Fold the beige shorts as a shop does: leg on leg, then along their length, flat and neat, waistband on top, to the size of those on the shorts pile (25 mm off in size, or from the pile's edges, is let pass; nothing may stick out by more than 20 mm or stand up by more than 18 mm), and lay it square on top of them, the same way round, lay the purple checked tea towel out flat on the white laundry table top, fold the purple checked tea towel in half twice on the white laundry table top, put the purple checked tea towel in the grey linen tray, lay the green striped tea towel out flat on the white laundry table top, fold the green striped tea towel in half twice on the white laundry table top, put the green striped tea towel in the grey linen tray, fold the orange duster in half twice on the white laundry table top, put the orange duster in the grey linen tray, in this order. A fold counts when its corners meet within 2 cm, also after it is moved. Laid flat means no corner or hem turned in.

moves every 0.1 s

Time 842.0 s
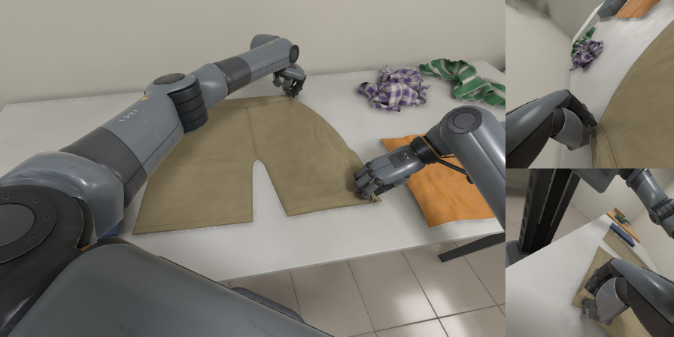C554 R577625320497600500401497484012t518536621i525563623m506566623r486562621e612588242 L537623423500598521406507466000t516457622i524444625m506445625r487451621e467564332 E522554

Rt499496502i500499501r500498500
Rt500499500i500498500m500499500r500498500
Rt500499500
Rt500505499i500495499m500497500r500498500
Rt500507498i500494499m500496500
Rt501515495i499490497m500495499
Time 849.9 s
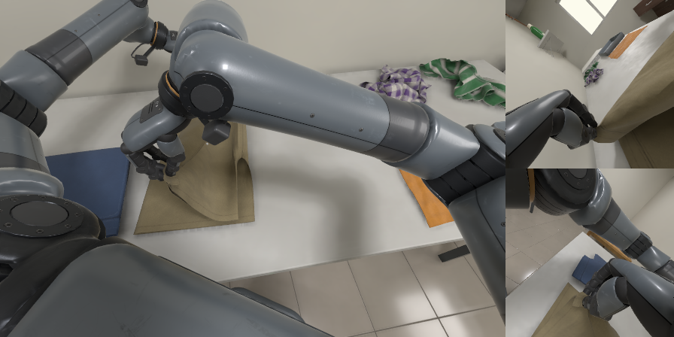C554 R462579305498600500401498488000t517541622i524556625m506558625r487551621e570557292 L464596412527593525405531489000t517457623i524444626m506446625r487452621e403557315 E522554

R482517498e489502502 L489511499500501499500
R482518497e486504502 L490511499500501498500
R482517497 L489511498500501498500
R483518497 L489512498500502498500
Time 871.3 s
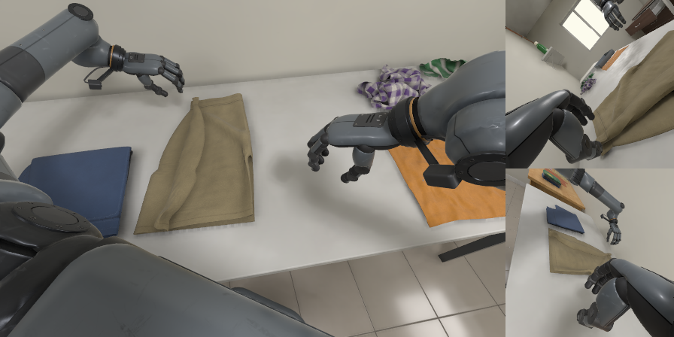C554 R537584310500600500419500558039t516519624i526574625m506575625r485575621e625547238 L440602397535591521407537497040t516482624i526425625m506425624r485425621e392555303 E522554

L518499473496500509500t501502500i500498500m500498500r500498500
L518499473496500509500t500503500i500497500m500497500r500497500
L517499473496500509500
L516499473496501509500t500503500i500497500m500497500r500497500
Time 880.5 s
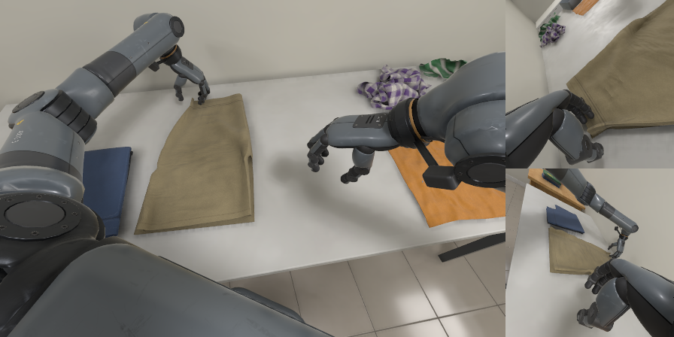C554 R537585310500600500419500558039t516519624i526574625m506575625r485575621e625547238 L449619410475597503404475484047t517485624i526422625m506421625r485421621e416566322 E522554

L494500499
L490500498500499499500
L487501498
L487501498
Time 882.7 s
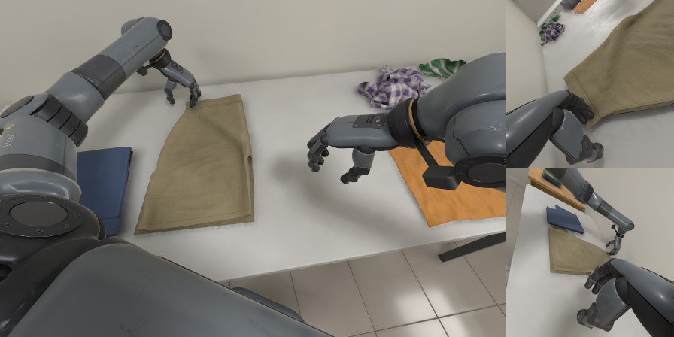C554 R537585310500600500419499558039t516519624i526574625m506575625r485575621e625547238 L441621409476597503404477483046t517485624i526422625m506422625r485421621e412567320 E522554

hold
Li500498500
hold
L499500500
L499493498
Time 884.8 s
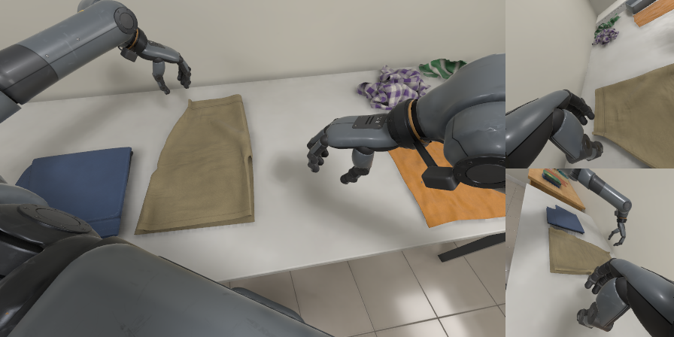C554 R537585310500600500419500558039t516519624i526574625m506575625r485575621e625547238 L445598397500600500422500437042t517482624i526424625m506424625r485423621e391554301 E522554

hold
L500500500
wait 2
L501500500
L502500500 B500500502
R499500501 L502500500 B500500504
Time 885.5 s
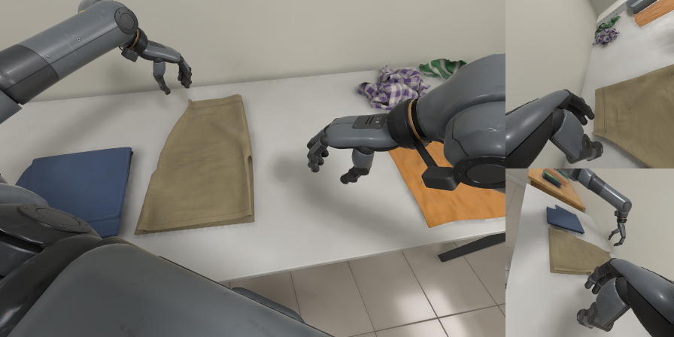C554 R537585310500600500419500558039t516519624i526574625m506575625r485575621e625547238 L445598397500600500422500437042t517482624i526424625m506424625r485423621e391554301 E522554

R497500501500499500500 L502500500 B500500507
R497500501 L503500500500501500500 B501500509
R497500501500499500500 L505500501 B501500510
R498500501 L508500502500501500500 B501500510
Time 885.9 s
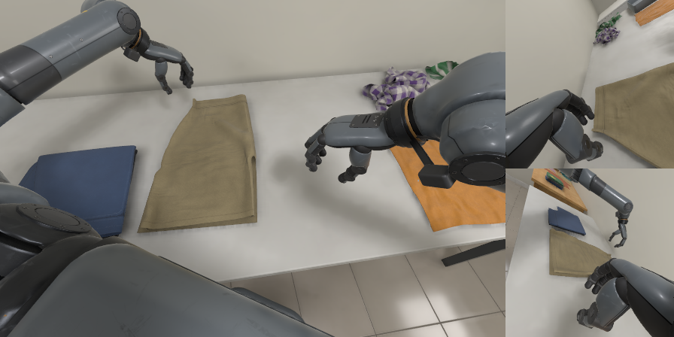C554 R536585311500600500418500557039t516519624i526574625m506575625r485575621e625548240 L446598397500600500422500438042t517482624i526424625m506424625r485423621e391555302 E522554

R498500501 L512500503500502500500 B501500512
L513500503500502500500 B501500513
R498500501500499500500 L514500503500502500500 B501500515
L515500503500503500500 B501500516
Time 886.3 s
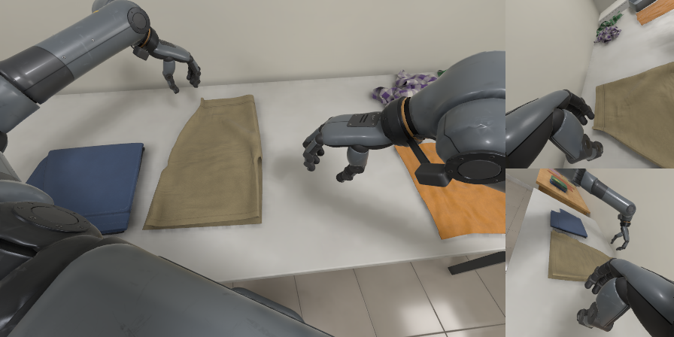C554 R535585311500600500418500557039t516519624i526574625m506575625r485575621e624548242 L451598398500600500420499439042t517482624i526424625m506424625r485423621e393557304 E522554

R498500500 L517500503500503500500 B501500517
R498500500500499500500 L519500503501503500500 B501500518
R498499501 L520500503501503500500 B501500519
R498499501 L522500503500504500500 B501500521
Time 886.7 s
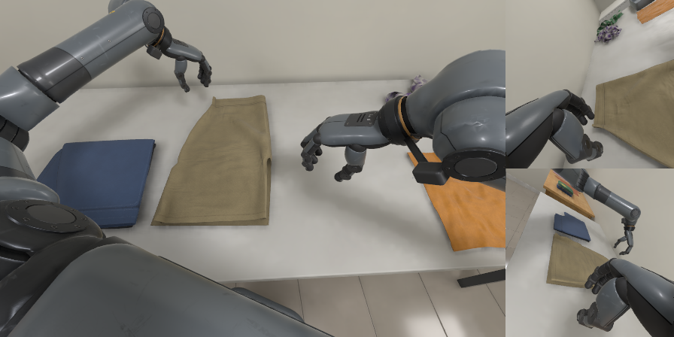C554 R534585311500600500417500556039t516519624i526574625m506575625r485575621e624549242 L460598399499600500417500444042t517482624i526424625m506424625r485423621e398560309 E522554

R498500501 L523500503500504500500 B501500521
L524500503500504500500 B501500522
R499500500 L526500502500504500500 B502500522
R499500500500499500500 L527499503500504499500 B502500523
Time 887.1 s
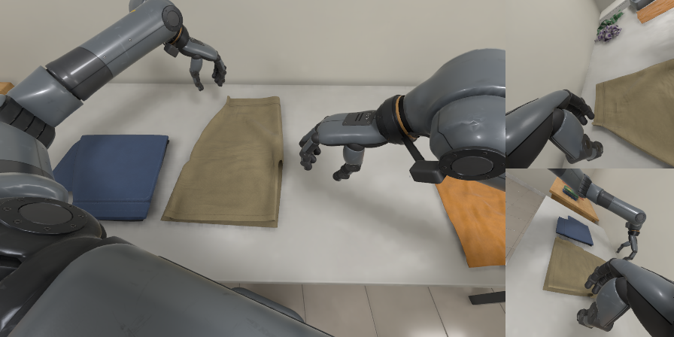C554 R534585312500600500417500556039t516519624i526574625m506575625r485575621e624549243 L471598401499600500414499449042t517482624i526424625m506424625r485423621e404563315 E522554

L528500502500504499500 B502500524
R499500501 L527500502500504500500 B501500524
L528500501500505500500 B501500524
L529499500500505500500 B501500524
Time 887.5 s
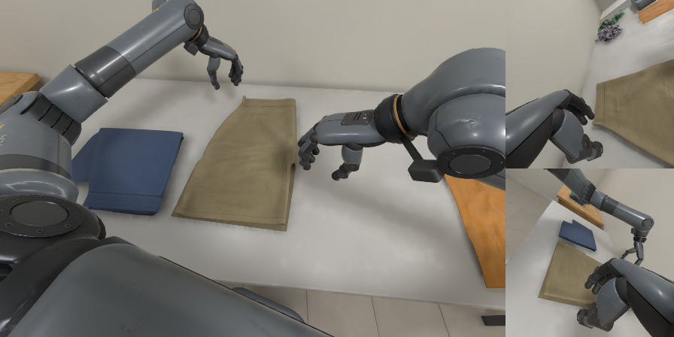C554 R533585312500600500416500555039t516519624i526574625m506575625r485575621e623549243 L483598401500600500411500455042t517482624i526424625m506424625r485423621e412566320 E522554

L529500500500505500500 B502500524
L530500500500505500500 B502500524
L530500499500505500500 B502500524
L529500498501505500500 B501500523
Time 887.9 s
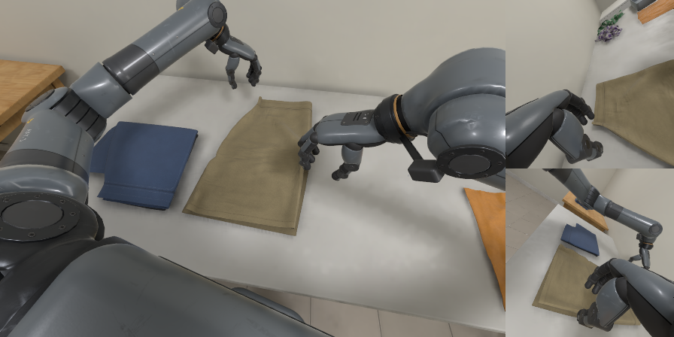C554 R533585312500600500416500555039t516519624i526574625m506575625r485575621e623549243 L497598401499600499407499462042t517482624i526424625m506424625r485423621e420567325 E522554

R500499499 L529500498501504500500 B501500523
L529499497500504499500 B501500522
R501500499 L528499497500504499500e517498508 B502500522
L527500497500505500500 B502500521
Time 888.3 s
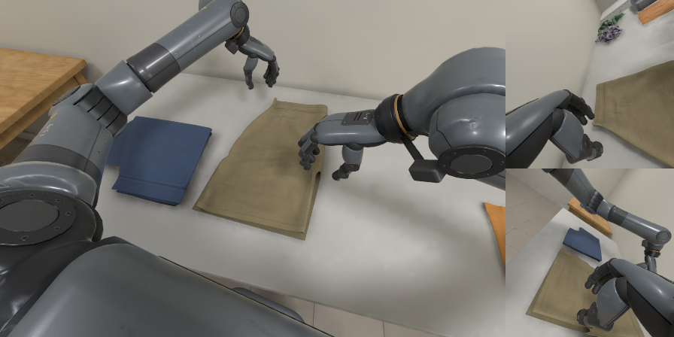C554 R533585312500600500416500555039t516519624i526574625m506575625r485575621e623549243 L509598400500600500405500469042t517482624i526424625m506424625r485423621e429567329 E522554

R501500500 L526500497500505500500 B501500520
R502499500500501500500 L525500496500504500500 B501500519
R502499499 L524500495500504500500 B501500518
R501500499 L523500495500504500500 B501500517
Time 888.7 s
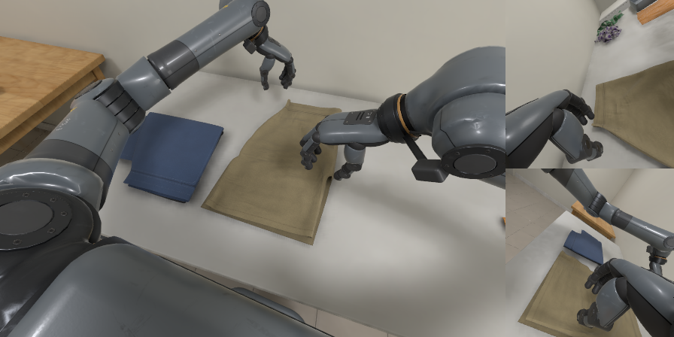C554 R534585312500600500417500555039t516519624i526574625m506575625r485575621e624549242 L521598398499600500403499475042t517482624i526424625m506424625r485423621e437567331 E522554

R501501499 L522500496500503500500 B501500515
R502500499500501500500 L521499496501503500500 B501500514
R502499499 L519500495501503500500 B501500513
R501500498 L517500495500503500500 B501500511
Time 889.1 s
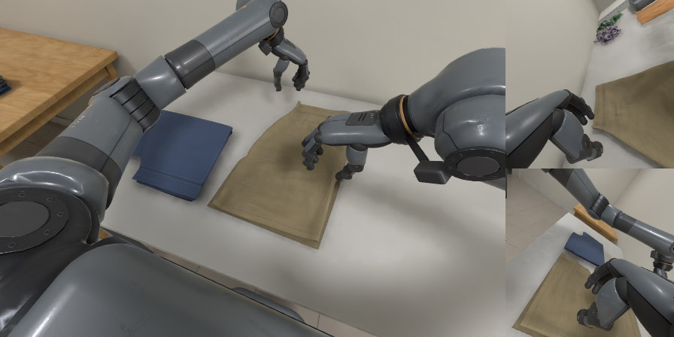C554 R535585311500600500417500556039t516519624i526574625m506575625r485575621e624548241 L530598396499600500402499480042t517482624i526424625m506424625r485423621e443566332 E522554

R501500499 L515500496500503500500 B501500510
R502500499500501500500 L514500497 B500500508
R503500499 L512499497500502499500 B500500507
R502500498 L510499497 B501500505
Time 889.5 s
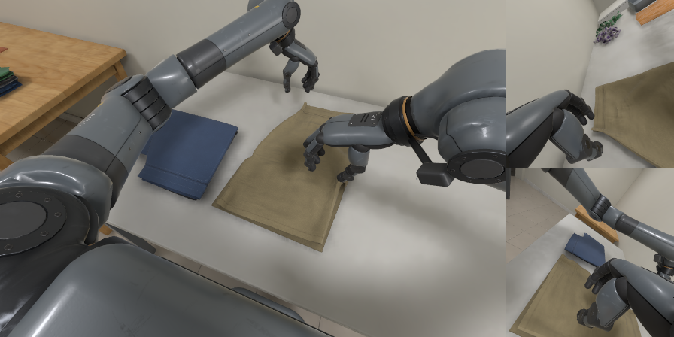C554 R536585311500600500418500557039t516519624i526574625m506575625r485575621e624548240 L536598394500600500401500484042t517482624i526424625m506424625r485423621e448566333 E522554

R502500499 L508499498500501500500 B501500504
R503500500500501500500 L506501499500501500500
R503500499 L505501499500501500500
L504499498
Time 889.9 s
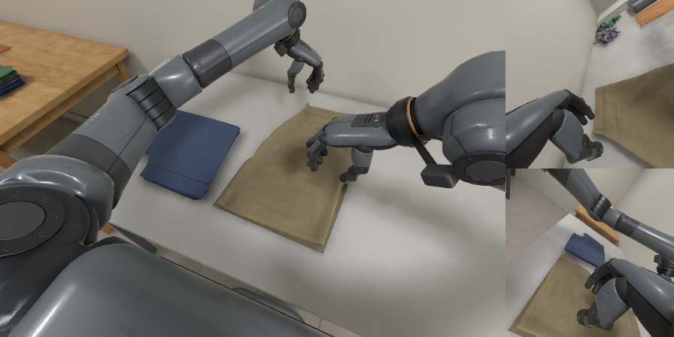C554 R537585310500600500418500558039t516519624i526574625m506575625r485575621e625548239 L539598394500600500401500485042t517482624i526424625m506424625r485423621e451566333 E522554

R501500499500501500500 L503499498
hold
hold
hold
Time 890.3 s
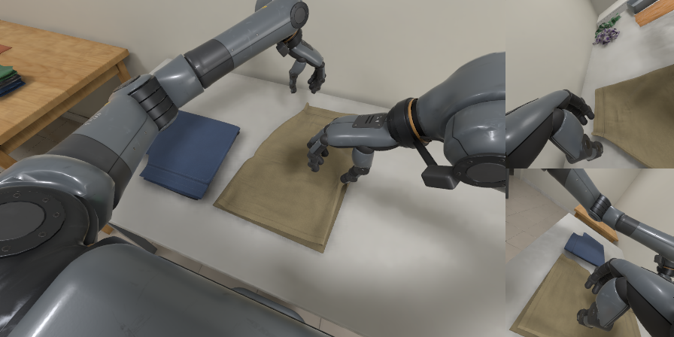C554 R537585310500600500419500558039t516519624i526574625m506575625r485575621e625548238 L540598393500600500401500486042t517482624i526424625m506424625r485423621e451566333 E522554

E492499
E471497
E448495
E437494
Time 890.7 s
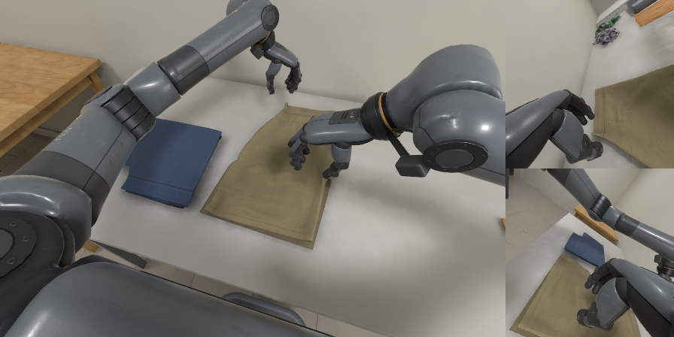C554 R526585314500600500412500547039t516519624i526574625m506575625r485575621e623548255 L517598397500600500404500472042t517482624i526424625m506424625r485423621e438566325 E514554

E448495
hold
hold
hold
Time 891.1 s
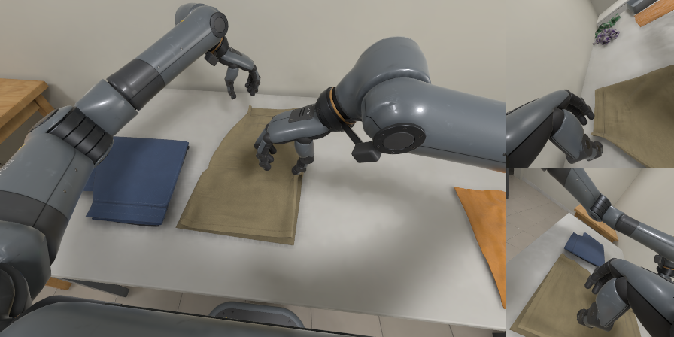C553 R514585317500600500406500534039t516519624i526574625m506575625r485575621e618548272 L494598398500600500409500459042t517482624i526424625m506424625r485423621e426566315 E506553

L499500500
hold
hold
R500500501
R504500508500503500500 L501500501500498500500
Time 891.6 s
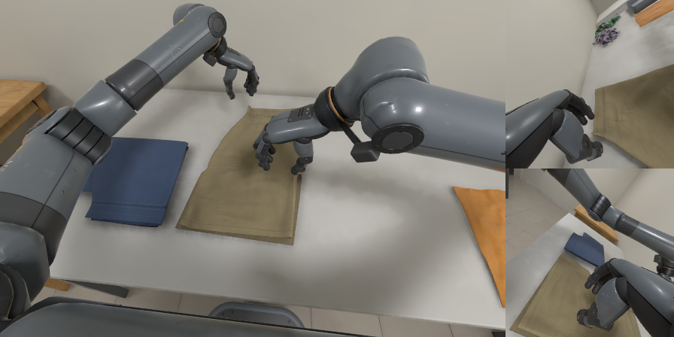C553 R514585317500600500406500534039t516519624i526574625m506575625r485575621e618548272 L493598398500600500409500459042t517482624i526424625m506424625r485423621e425566315 E506553

R508500517500506500500 L502501502500496500500
R513501526500509500500 L504502503500494500500
R517502533500512500500 L506503504500492500500
R518503536500513500500 L506504505500491500500
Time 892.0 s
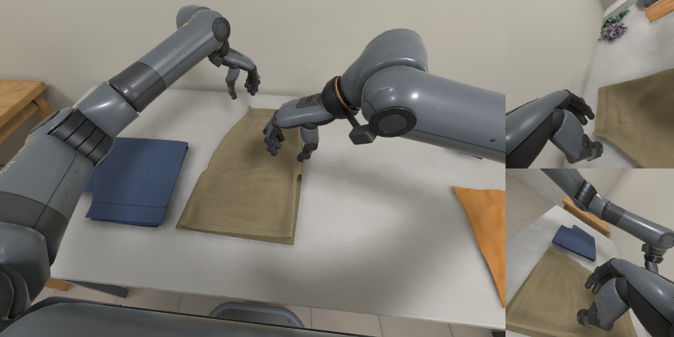C553 R519586328500600500411500546039t516519624i526574625m506575625r485575621e618549272 L495599399500600500413500451042t517482624i526424625m506424625r485423621e426567315 E506553

R517503537500513500500t500499500i500501500m500501500r500501500 L505504505500491500500
R516504537500513500500 L504505505501492500500
R515505536501513500500 L504505505501492500500
R514505536501513500500 L504505504500491500500
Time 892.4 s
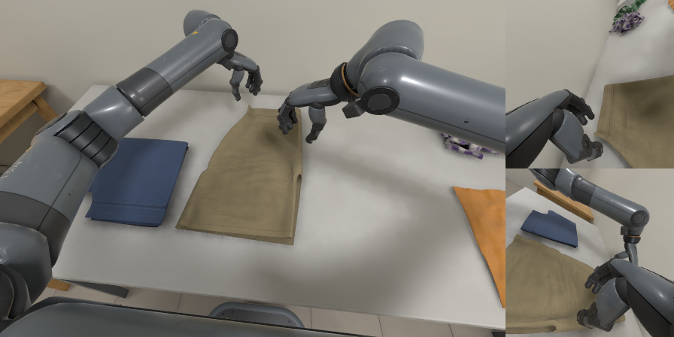C553 R527588344500600499422500563040t516518624i526575625m506576625r485576621e617551275 L497601401500600500420500440042t517482624i526424625m506424625r485423621e427568315 E506553

R513505535501512500500 L504505504500491500500
R511507535501513500500e493502510 L504506505500491500500
R509508535500513500500 L504506505500491500500
R508508535500513500500 L504506505501492500500
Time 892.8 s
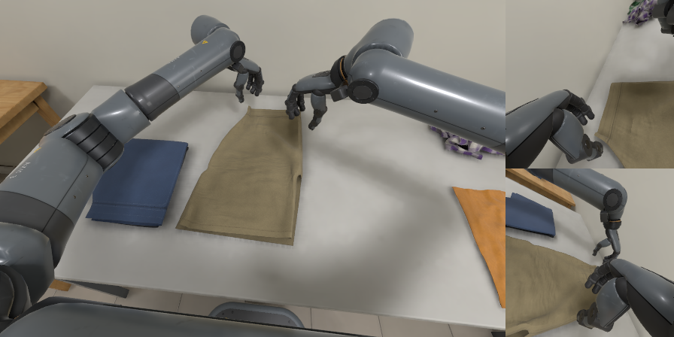C553 R532592360499600499436500577041t516518624i526575625m506576625r485576621e613553280 L499604403500600500429500429042t517482624i526424625m506424625r485423621e429569315 E506553

R507508535501513500500 L504507504501492500500
R505509535501512499500 L505507504500491500500
R504511535500511499500 L505507505499491500500
R504514534500511500500 L504507505499491500500
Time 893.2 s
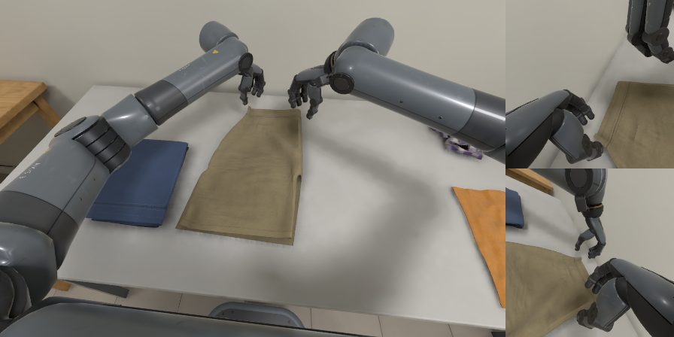C553 R535596376500600499451501587041t516518624i526575625m506576625r485576621e606556287 L501607406500600499439499421042t517482624i526424625m506424625r485423621e432571316 E506553

R504516534500511500500 L504508505500491500500
R504519533500511500500 L504509505500491501500
R503520533500512500500 L505509505499491501500
R503522533500512499500 L505509505499491501500
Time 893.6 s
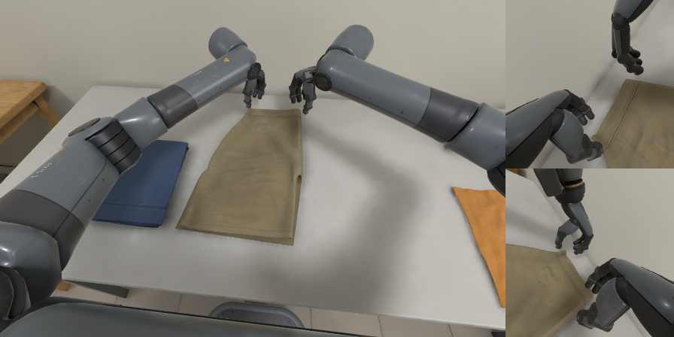C553 R536604391500600498467502594041t516518624i526575625m506576625r485576621e597560295 L503611408499600498451498413042t517482624i526424625m506424625r485423621e437572316 E506553

R503522532500511499500e474505516 L504509505500491500500
R503522529500510500500 L503509504500492500500
R502519525500509500500 L503508503500493501500
R501515518500506500500 L503505502500495501500
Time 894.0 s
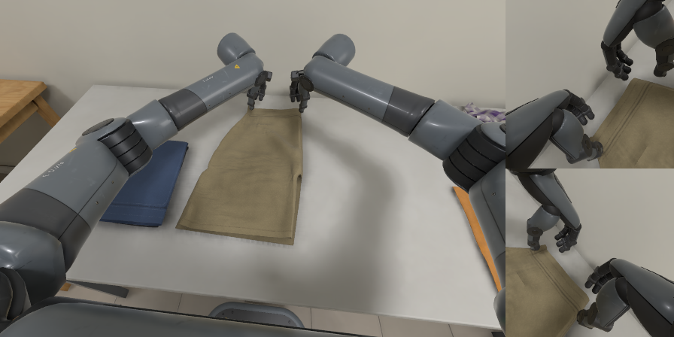C553 R538613403500600496482504598041t516518624i526575625m506576625r485576621e586562301 L505615410499600497462497407042t517482624i526424625m506424625r485423621e441572316 E506553

R501510512501504500500 L502504502500496500500
R501504506501502500500
R500501502 L500500500
hold
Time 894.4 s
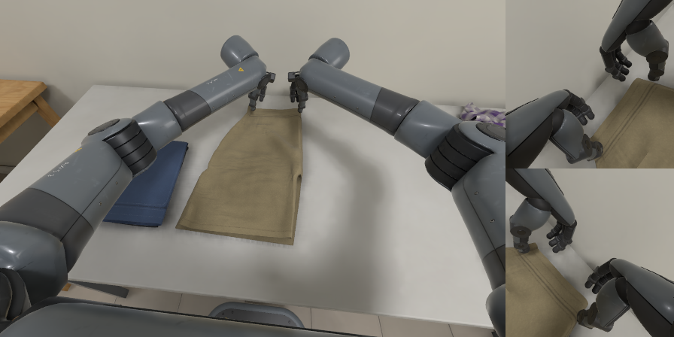C553 R538616407500600497486503599041t516518624i526575625m506576625r485576621e582563302 L505616410499600497466497406042t517482624i526424625m506424625r485423621e443573316 E506553

hold
hold
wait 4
R499503500 L499504500
R498507501 L498508501
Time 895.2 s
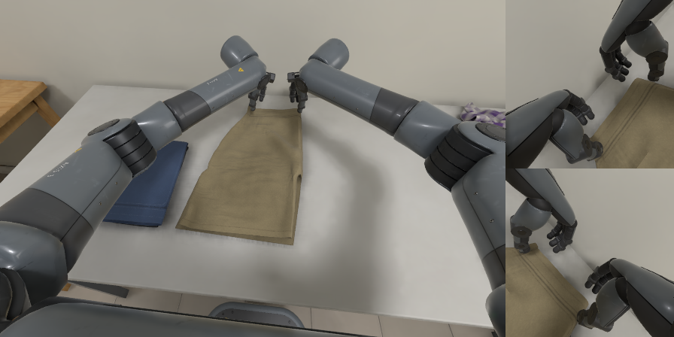C553 R538616407500600497486503599041t516518624i526575625m506576625r485576621e581563302 L505616410499600497466497406042t517482624i526424625m506424625r485423621e443573316 E506553

R497509502 L498509502
R497509502 L499509502
R497509502 L499509501
R498508501 L499508501
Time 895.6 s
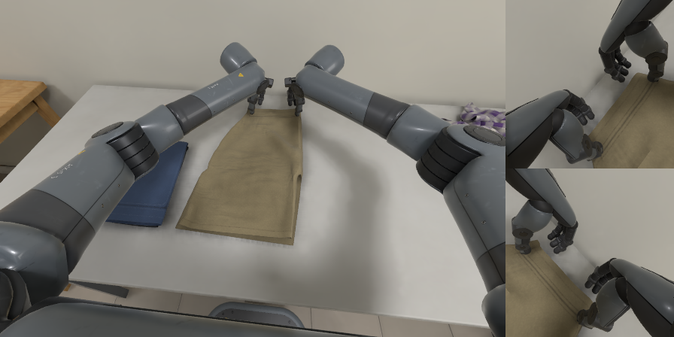C553 R537621408500600497486503599041t516518624i526575625m506576625r485576621e579565303 L504621411499600497466497406042t517482624i526424625m506424625r485423621e443574316 E506553

R499505500 L499505501
hold
R500500500
hold
R500500500
